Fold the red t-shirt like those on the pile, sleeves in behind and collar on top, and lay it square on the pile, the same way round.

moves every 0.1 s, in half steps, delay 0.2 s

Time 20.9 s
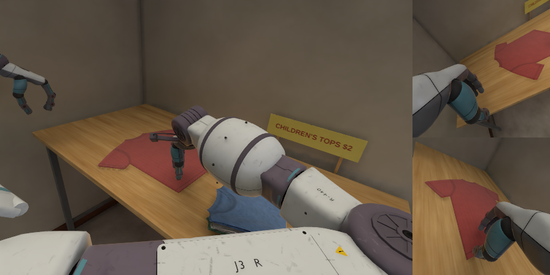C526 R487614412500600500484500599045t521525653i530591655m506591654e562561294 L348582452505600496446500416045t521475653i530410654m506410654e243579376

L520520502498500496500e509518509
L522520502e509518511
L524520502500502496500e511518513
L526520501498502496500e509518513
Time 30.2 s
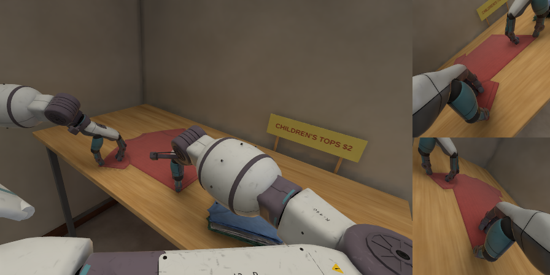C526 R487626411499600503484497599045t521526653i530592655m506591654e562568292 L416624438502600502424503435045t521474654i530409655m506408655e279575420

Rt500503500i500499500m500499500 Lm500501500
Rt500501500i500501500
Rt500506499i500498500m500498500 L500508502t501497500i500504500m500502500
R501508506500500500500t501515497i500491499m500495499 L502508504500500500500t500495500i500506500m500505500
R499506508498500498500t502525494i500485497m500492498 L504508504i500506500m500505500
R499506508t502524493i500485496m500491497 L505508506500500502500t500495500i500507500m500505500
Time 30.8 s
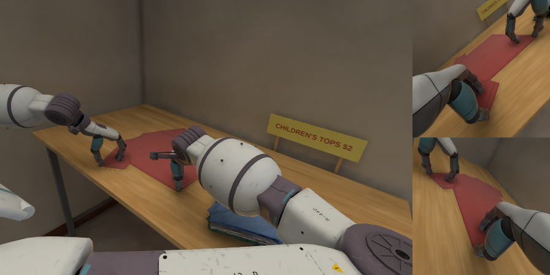C526 R487626411499600503484497599039t521529653i530589654m506588654e562568292 L416625439502600502424503435044t521475653i530410655m506410655e279575420

R499504508498498500500t502516495i500488497m500492498 L505506506498500502500t501495500i500507500m500505500
R501504506t501509497i499492498m500493499 L505506506t500495500i500507500m500505500
R499504506500500500500i499493499m500495500 L505506506t500494500i500507500m500505500
R499504506t501507498i500493498m500496500 L504506504t500494500i500507500m500505500
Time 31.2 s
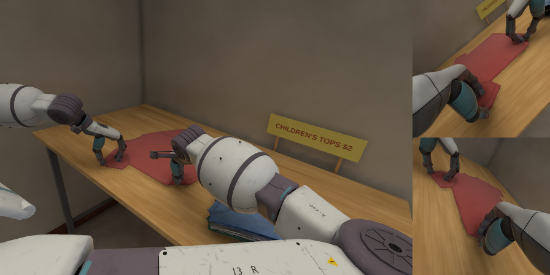C526 R487627412500600501483499599001t523555646i530573651m506578651e561568294 L416625439501600501424501435033t521471653i530419655m506416655e280575421

R499506506t501509498i500491498m500495500 L505508506t500494500i500507500m500505500
R499506508t501510497i500491498 L505508506t500494500i500508499m500505500
R499506508t501511497i500491498m500495500 L505508506t500494500i500508499m500505500
R499506506t501510497i500491498m500495500 L505508506t501493500i500507500m500505500
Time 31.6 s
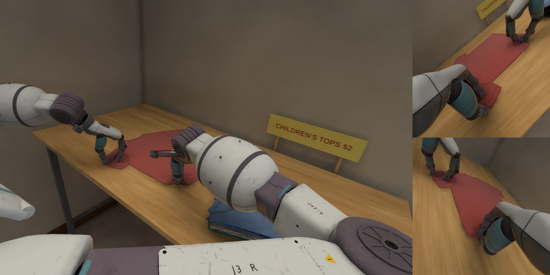C526 R487627413500600501483499599000t523554648i530571651m506573651e561568295 L418625440501600501424501435020t521465654i530427655m506422655e281576421

R499508506t502511496m500496499 L505508506t501493500i500506500m500505500
R499508508t502513495i499490497m500496499 L505508506t501492499i500507499m500505500
R499508508t502514495i499489496m500496499 L505508506t500492500m500506500
R499508508 L505508508t500493499m500506500
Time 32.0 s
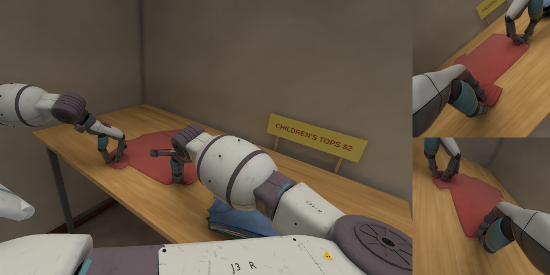C526 R486627414500600502483498599000t522556649i530568652m506568652e561568297 L418625441501600500424501435007t521459654i530435656m506429655e282576422

R501508508t503515494m500496499 L505508506t500498499m500506499
Ri500488496 Lm500506500
Rt503516494 Lt501488497i499506498m500502499
R500506500 Lt503477493i499513495m501504497
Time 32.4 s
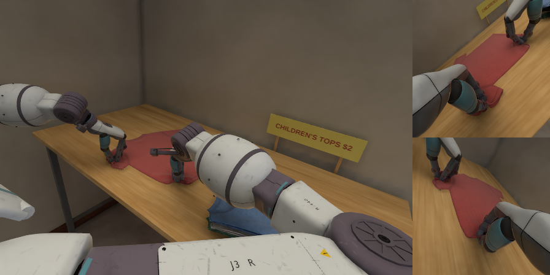C526 R486627416500600502483498599000t522556649i529568652m506566652e561569298 L419625442501600500424501435000t521454654i530439655m506436655e283576423

Ri499487495m501496499 Lt504468488i498519491m501506495
R500508502t503517493
Li497517492
Ri500486494m500496498
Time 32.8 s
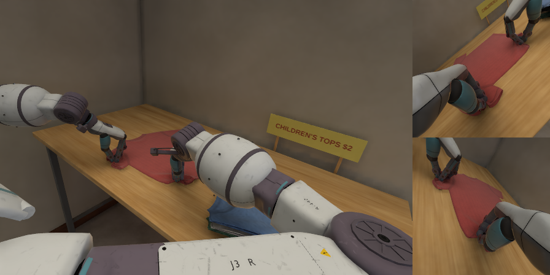C526 R486627416500600502483498599000t522557650i530568653m506565652e561569298 L419625442501600501424501435000t520450653i531441654m506436654e283576423

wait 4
R500506500 L502504504
R500502500 L502498504
R500498500 L502492504
R502494500498500500500 L502486504
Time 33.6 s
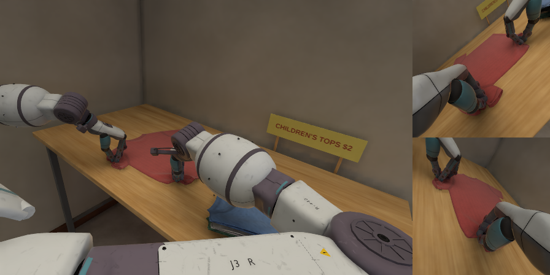C526 R486626416500600502483498599000t522557650i530568653m506564652e561569298 L419625442501600501424501435000t520449653i531440654m506436654e283576423

R502490502 L505480506
R502486502498500500500i499485494 L505474506498500502500
R504486502496500500500 L505472508
R504484502494500499500 L507472509496500504500
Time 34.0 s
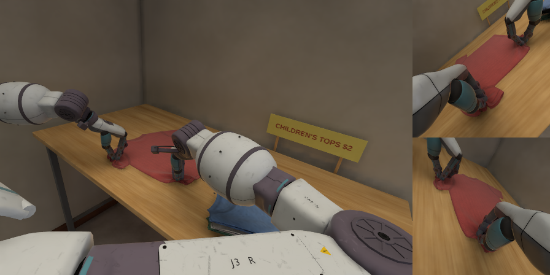C526 R487625416500600501483499599000t522557650i531568653m506563651e561568298 L420622443501600501424501435000t520449653i531440654m506435654e284576423

R504484502 L507474511497500506500
R506486503496500498500 L505476512495500507500
R506488503494500499500 L505480508494500505500
R502490504 L505484508496500504500
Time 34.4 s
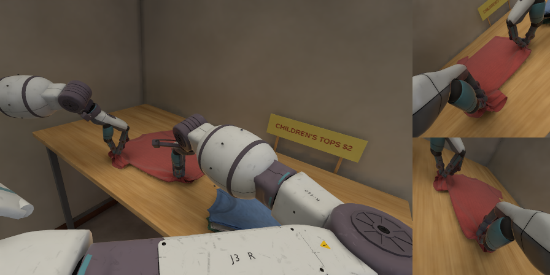C526 R487622416500600498483502599000t522557650i531568653m506563651e560566299 L421616445498600498424497435000t520449653i532440654m506435654e288574426

L503490506
R500498500
hold
hold
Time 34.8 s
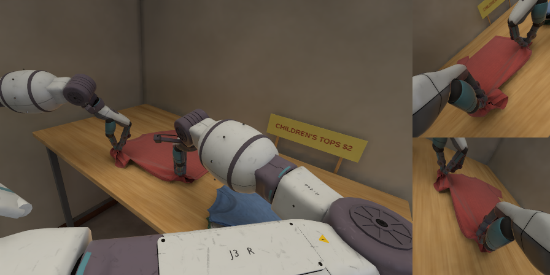C526 R488620417501600495483505598000t522557650i531568653m506563651e560565301 L422612446495600496424493435000t520449653i532440654m506435654e290572428

hold
hold
hold
hold
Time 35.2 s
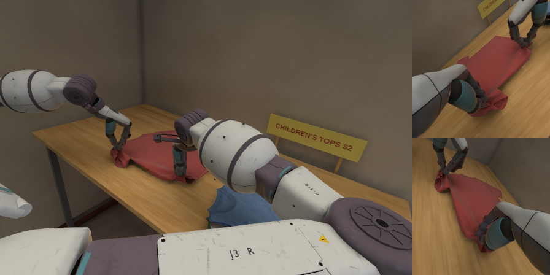C526 R488620417501600495483505598000t522558650i531568653m506563651e560565301 L422612446495600496424493435000t520449653i532440654m506436654e290572428

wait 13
Rt503517493
hold
hold
Ri498484494m500497499
hold
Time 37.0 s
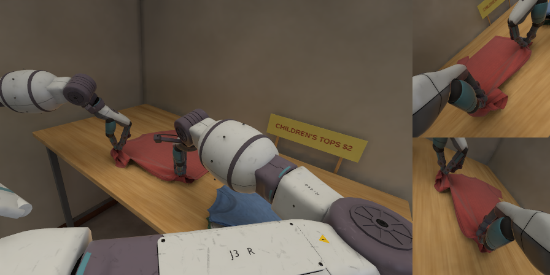C526 R488620417501600495483505598000t521558650i531569654m506563651e560565301 L422612446495600496424493435000t520448653i532440654m506436654e290572428

hold
Rt503517492i499483493m501497499
hold
hold
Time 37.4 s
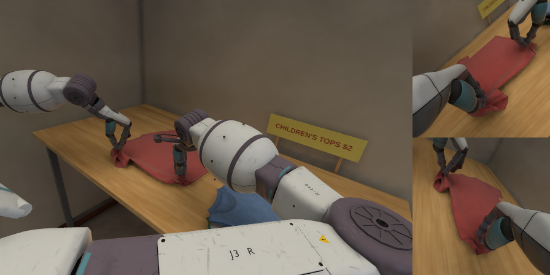C526 R488620417501600495483505598000t521558650i530569654m506562651e560565301 L422612446495600496424493435000t520448653i532440654m506436654e290572428

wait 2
Rt502515493i499485494m499498499
Rt501508496i499490496m499500500
Rt500501499i500494498m499502501
Rt500493501i500499500m499505502
Rt499493502i500501501m499505503
Rt499494501m500504502
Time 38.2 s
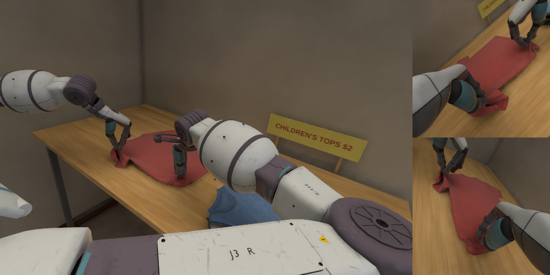C526 R488620417501600495483505598000t521556650i531569654m506563652e560565301 L422612446495600496424493435000t520448653i532440654m506436654e290572428

Rt500501499i500498499m501500500
Rt502513495i500491496m501496498
Rt503523491i499485493m501492496
Rt500491502i500503501m500501501
Rt500491503i500500502m500500502
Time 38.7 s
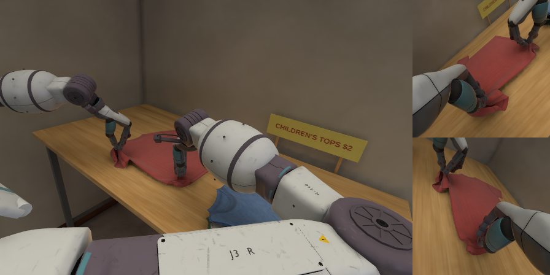C526 R488620417501600495483505598000t521553650i531567654m506566654e560565301 L422612446495600496424493435000t520448653i532440654m506436654e290572428

Rt500494503i500500502
Rt500498501i500497500
Rt500501501
Rt500502501
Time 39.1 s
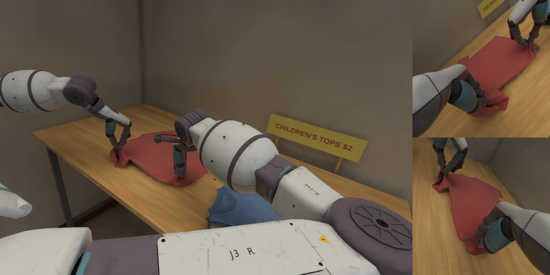C526 R488620417501600495483505598000t520548652i531568655m506565655e560565301 L422612446495600496424493435000t520448653i532440654m506436654e290572428

hold
Rt501506497i499495498m500497498
Rt503515494i499488496m500494497
Rt504524490i498482493m501492496
Rt502516494i499489496m501496498
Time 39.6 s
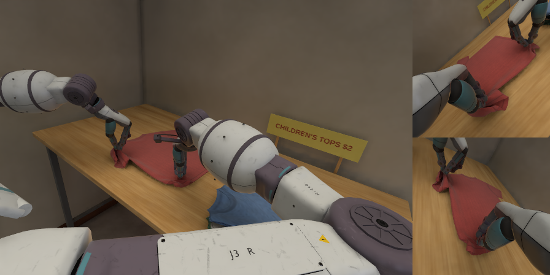C526 R488620417501600495483505598000t521550653i530565655m506564654e560565301 L422612446495600496424493435000t520448653i532440654m506436654e290572428

Rt502508497i500494497m500499499
Rt501500500i501499500m500502501
Rt501499500i501500500
Rm500501501
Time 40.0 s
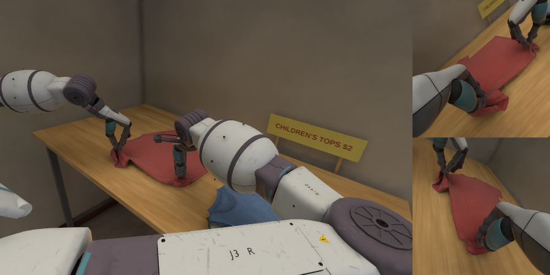C526 R488620417501600495483505598000t520552652i530564654m506562653e560565301 L422612446495600496424493435000t520448653i532440654m506436654e290572428

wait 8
Ri499498500
Rt501502500
Ri499498499
hold
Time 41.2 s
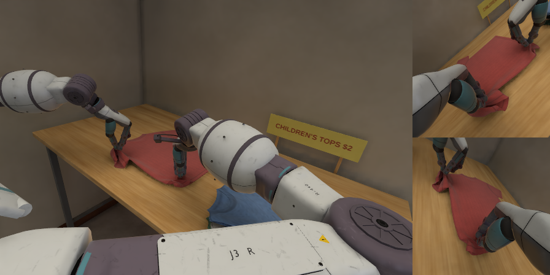C526 R488620417501600495483505598000t520550652i531564655m506563654e560565301 L422612446495600496424493435000t520448653i532440654m506436654e290572428

hold
hold
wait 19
R502498500496502502500 L502494504496500502500
R504494502493502507500 L507488509494498503500
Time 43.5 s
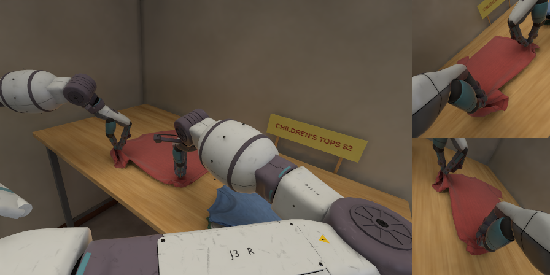C526 R488620417501600495483505598000t520550653i530565655m506563654e560565301 L422612446495600496424493435000t520448653i532440654m506436654e290572428

R504496504495502507500 L507488509494498503500
hold
hold
hold
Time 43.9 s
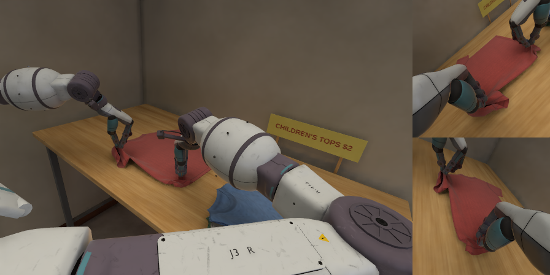C526 R489619417497600491484508598000t520550653i530565655m506563654e560564301 L423611447493599492425489435000t520448653i532440654m506436654e293572429

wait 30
Rt501501499
hold
hold
hold
hold
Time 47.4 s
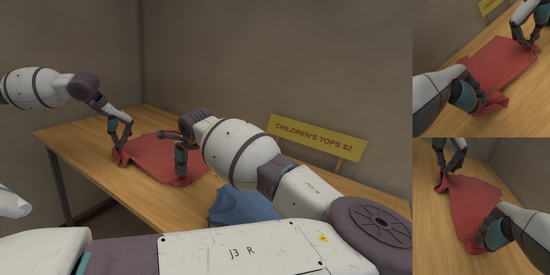C526 R489619417497600491484508598000t520550652i530564655m506563654e560564301 L423610447493599492425489435000t520448653i532440654m506436654e293572429

hold
Rt501502500
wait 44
R500498500500496500500
R498496500502492500500t501495501i500506501m500507501
R498496498504490500500t501482501i500518502m500517501
R498496496504488500500t502480501i500522501m500522500
R496494496502486498500t500479500i500521499m500522500
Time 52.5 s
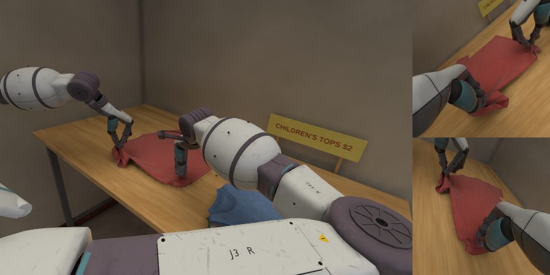C526 R489619417497600492482507598000t520549653i530565655m506565654e560564301 L423610447493599492425489435000t520448652i532440654m506436654e293572429

R496494498502484498500t500488500
R496494498504482500500m500507500
R496494496504480502500
R496494496504478500500
